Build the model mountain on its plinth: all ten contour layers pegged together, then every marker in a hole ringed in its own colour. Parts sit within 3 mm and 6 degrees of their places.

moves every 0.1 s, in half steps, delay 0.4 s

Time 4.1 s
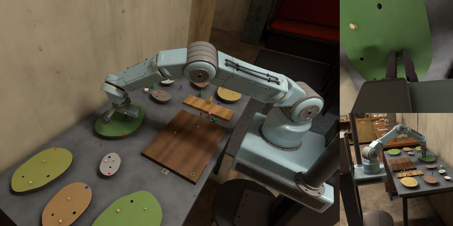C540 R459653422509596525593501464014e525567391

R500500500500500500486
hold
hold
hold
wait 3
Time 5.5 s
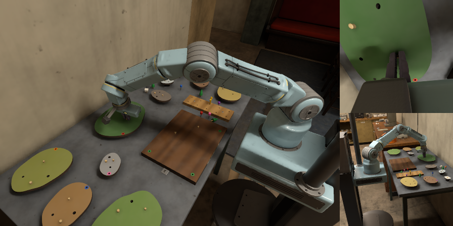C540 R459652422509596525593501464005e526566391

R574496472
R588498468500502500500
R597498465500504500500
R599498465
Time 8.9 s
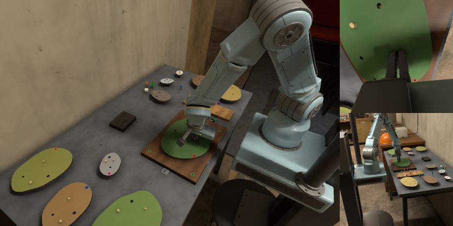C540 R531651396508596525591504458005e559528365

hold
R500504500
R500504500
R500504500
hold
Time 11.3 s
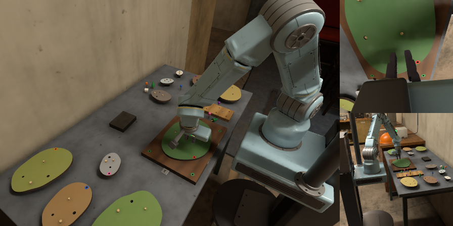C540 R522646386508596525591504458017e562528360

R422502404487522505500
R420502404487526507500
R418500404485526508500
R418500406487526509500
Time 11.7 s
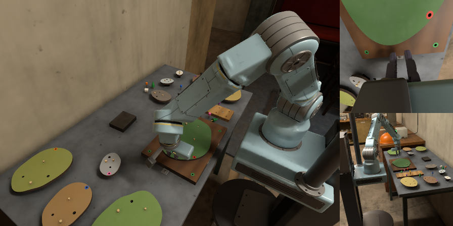C540 R505646365508597522588503453017e558537351

R420500408487526509500
R427502415489524509500
R436502430491520509500
R453504450493514507500
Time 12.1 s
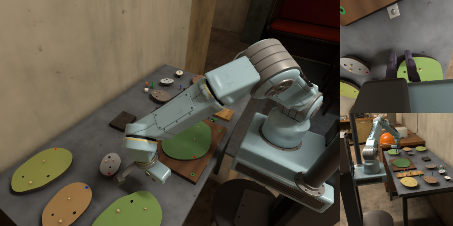C540 R488646344507599512578502438017e551549346

R471508471495508506500
R485512486498504504500
R494512495498502502500
R498508500
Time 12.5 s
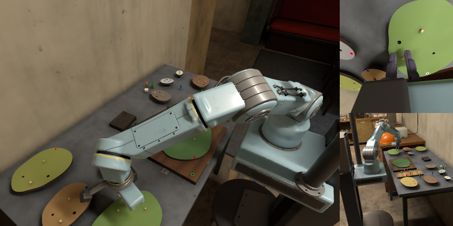C540 R472647325503600503566501425017e544564342

hold
hold
hold
hold
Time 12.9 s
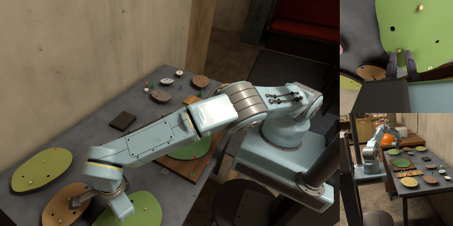C540 R468649321501600501563500422017e542569342

R500502500
R500504500
R500510500
R498514500500498502500
R500516498
R500514498
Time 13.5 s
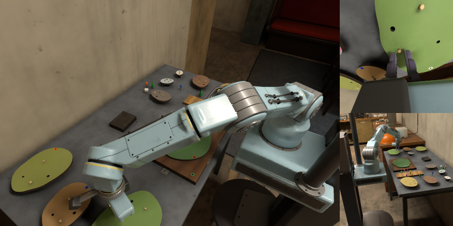C540 R468649321500600501563500422017e542569342

R500510498
hold
R502502500
hold
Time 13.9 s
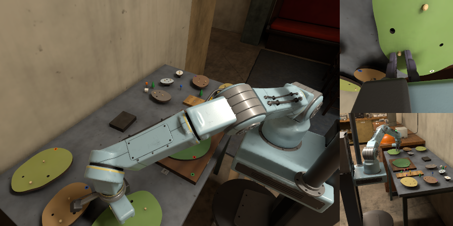C540 R468652321500600500563501423017e542570341

hold
hold
R500500500500500500483
hold
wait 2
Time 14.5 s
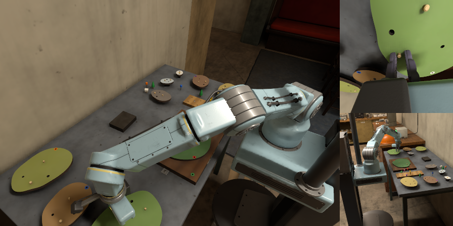C540 R468653321499600500563501423017e542571341

hold
hold
hold
hold
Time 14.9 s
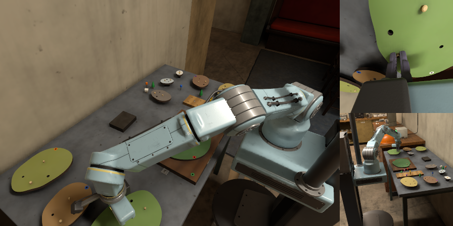C540 R468653321499600500563501423007e542571341

R500494502
R502484504
R508466515
R517454530
R528460552
R540478569500498498500
R548490586500496498500
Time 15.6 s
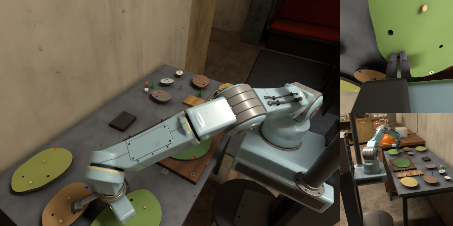C540 R468652321499600501563501423007e542570341

R551496597e517430546
R553498599498496500500
R555498599
R555498599500498498500
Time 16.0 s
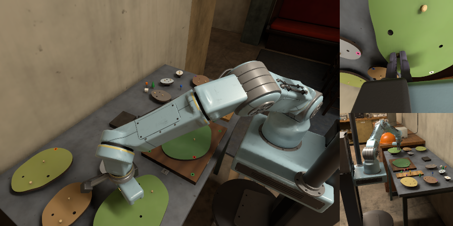C540 R474645332499600501564501423007e547556344

R553498599500496498500
R553498599
R553498599500498498500
R553500599500496498500
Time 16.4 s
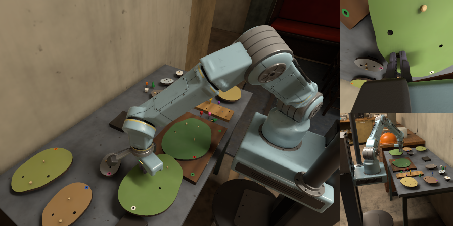C540 R486644353499600500566501425007e551542355

R553500599
R553498597500498500500
R551498597500496500500
R546498586
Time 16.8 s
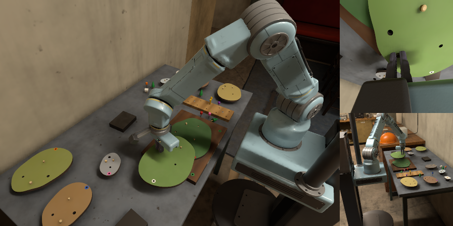C540 R498644375499600501568501427007e553532367

R540498573500498498500
R528502552
R516506532
R508510515
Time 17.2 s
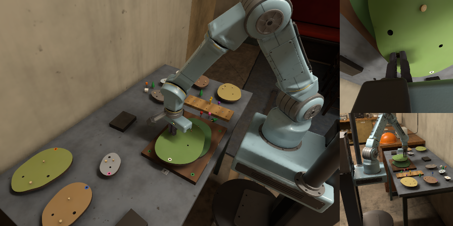C540 R509644397499600501570501429007e555526381

R504510504
R500508500
hold
hold
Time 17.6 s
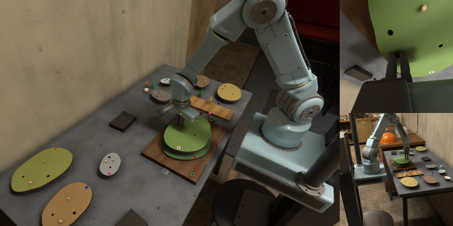C540 R516645409500600501571501429007e556524389

hold
hold
R500502500498500500500
R500506500496500498500
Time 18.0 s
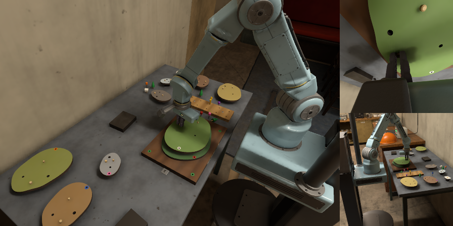C540 R516647410500600501571501429007e555525390

R500508502496500498500
R500508502496502498500
R500506500
R500506500
R500508500
R502508500
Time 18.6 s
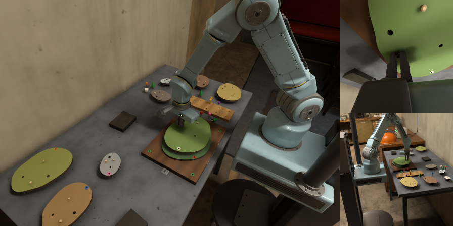C540 R516648410501600499571499429007e554526391

R500508500
R500506500
hold
R500502500
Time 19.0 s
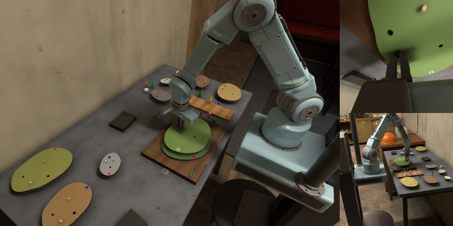C540 R516650410502600498570498429007e552527392

hold
hold
R500500500500500500510
R498500502500500500507
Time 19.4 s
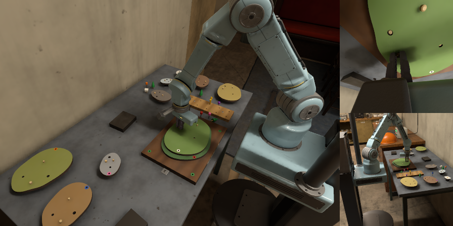C540 R516651410502600498570498429007e551528392

hold
R500500500
hold
hold
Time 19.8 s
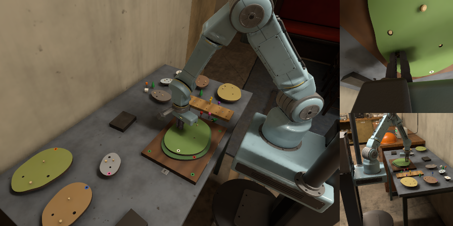C540 R516651410501600499570498429010e551528392

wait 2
R500492502
R498484504
R498472502
R500466500
R500474500
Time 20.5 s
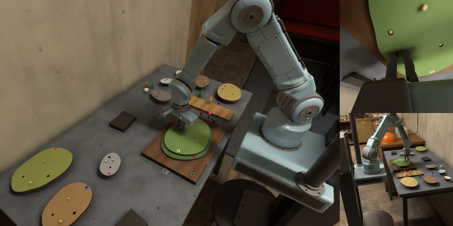C540 R516651410501600498570498429014e551528392

R500490500
R500498500
hold
hold
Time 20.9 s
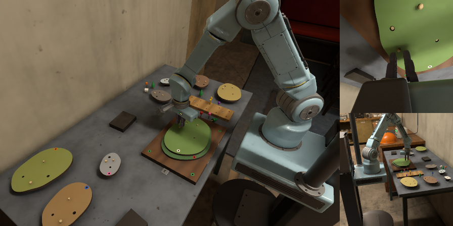C540 R516645410501600498570498429014e555525391

hold
B500504500
B500516500
B500531500
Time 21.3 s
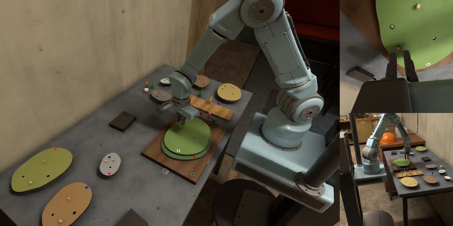C540 R516644410501600498570498429014e556524391

B500541500
B500542500
B500532500
R500500502
hold
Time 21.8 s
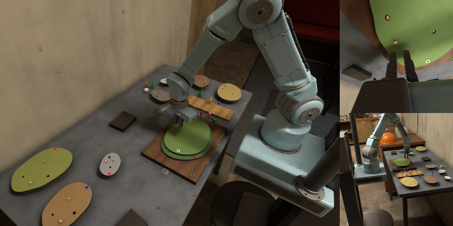C540 R513644405501600498570498429014e553524385

hold
hold
hold
hold
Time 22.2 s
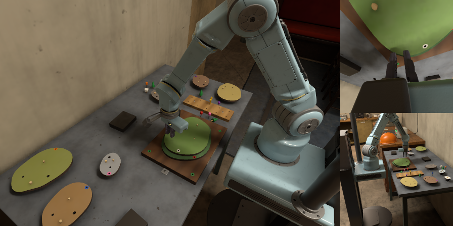C540 R505644393502600499570498429014e545524374

hold
R496500498
R486500496498502502500
R465500490495504506500
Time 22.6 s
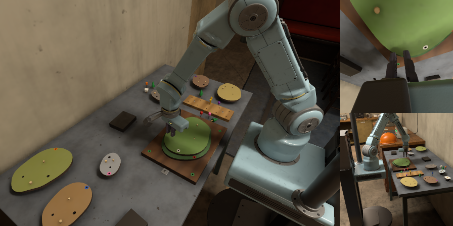C540 R506644394501600498570498429014e546524374

R440500481493506509500
R411500472488510513500
R387500465486514517500
R373500463484516520500
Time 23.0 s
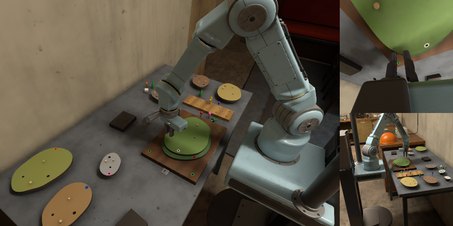C540 R504644393500600497569498428014e545525374

R368498459483516522500
R366498460485516524500
R366498460485514524500
R364498460485516524500
